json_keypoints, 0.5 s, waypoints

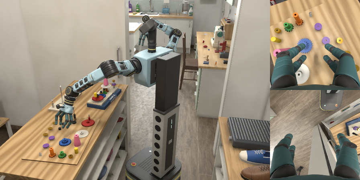R 392 -329 397, 0 0 -100, 0 100 0, 112, tips 19 -66 131, 19 66 131, -19 66 131, -19 -66 131. L 183 737 110, -7 52 -85, 99 13 0, 49, tips 19 33 131, 19 -33 132, -19 -32 131, -19 32 131. Base. Camera -1044 1374 979, 61 -66 -43, -74 -68 -1
{"right": {"points": [392.4, -329.3, 516.6, 392.1, -395.3, 396.6, 392.1, -263.6, 396.5], "thumb": [18.6, -65.9, 131.1], "index": [18.6, 65.7, 131.2], "middle": [-18.6, 65.7, 131.2], "ring": [-18.6, -65.7, 131.2]}, "left": {"points": [190.7, 675.1, 212.5, 217.2, 741.6, 110.1, 148.4, 732.9, 110.1], "thumb": [18.6, 32.9, 131.0], "index": [18.6, -32.6, 131.6], "middle": [-18.6, -32.4, 131.3], "ring": [-18.6, 32.2, 131.2]}, "base": [0.0, 0.0, 0.000]}

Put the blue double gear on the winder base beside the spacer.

{"right": {"points": [392.2, -329.1, 516.7, 392.1, -394.9, 396.7, 392.0, -263.2, 396.7]}, "left": {"points": [154.4, 709.4, 188.5, 173.2, 779.3, 86.7, 105.8, 763.2, 86.8], "thumb": [18.6, 33.2, 130.7], "index": [18.6, -32.5, 131.6], "middle": [-18.6, -32.6, 131.3], "ring": [-18.6, 32.4, 131.1]}, "base": [-0.1, 0.1, 0.000]}
